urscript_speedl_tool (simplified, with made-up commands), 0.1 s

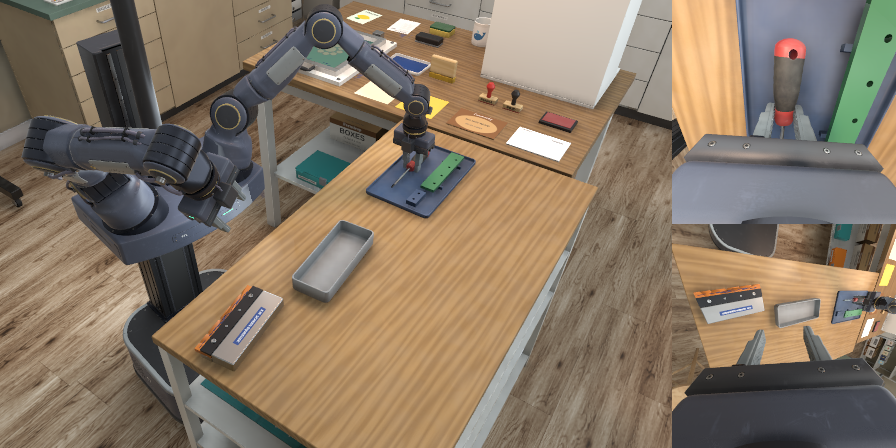R -188 669 792, 22 87 45, 39 -50 77, 55. L 231 979 1370, 4 100 5, 82 0 -58, 27. Camera 996, 0 66 75, 100 -1 0

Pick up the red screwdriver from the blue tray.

right: speedl(in_tool([0.000, 0.000, 0.000, 0.00, 0.00, 0.00]), a=5)
right: rq_move(128)
left: speedl(in_tool([-0.001, 0.004, -0.018, 0.00, 0.00, 0.00]), a=5)
left: rq_move(252)
